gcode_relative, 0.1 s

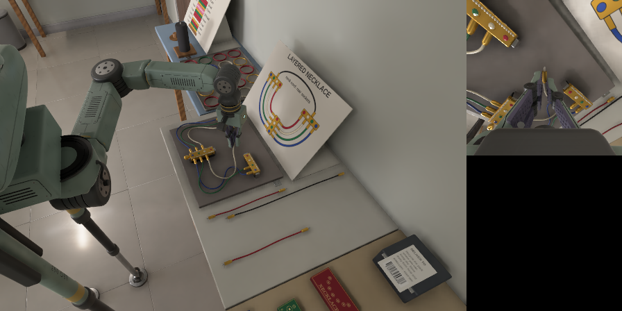R 676 144 862, 6 -6 -100, 69 -72 9, 7. Base. Camera 441 -496 1593, 21 61 -77, 94 -35 -2

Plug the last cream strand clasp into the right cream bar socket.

G91 G1 X-13.3 Y-14.9 Z1.8 A-3.3 B-2.0 C-7.4 S0.0
